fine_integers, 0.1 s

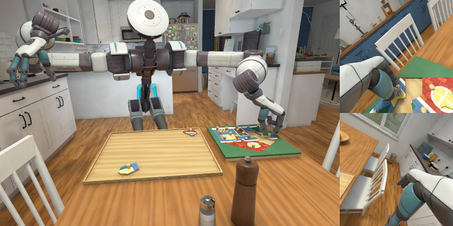R 519 -537 312, 0 0 -100, 82 -57 0, 119, tips 21 -14 152, 30 130 154, 6 130 155. L 790 384 43, -1 1 -100, -55 -84 0, 1, tips 22 -42 153, 24 -73 155, 9 -54 84. Base. Camera 1424 -269 407, -91 28 -31, 30 95 -4
51936,-53708,31221,-27799,-14577,-51,11900,2129,-1359,15191,2993,12959,15360,575,13026,15451,78979,38398,4335,-30069,8979,138,84,2161,-4250,15350,2394,-7305,15532,897,-5443,8387,0,0,0

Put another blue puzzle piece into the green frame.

51932,-53710,31220,-27800,-14577,-51,11900,2124,-1353,15192,2996,12954,15362,572,13022,15453,78974,38397,4341,-30069,8978,139,194,2169,-4210,15343,2403,-7313,15512,896,-5441,8354,14,6,3
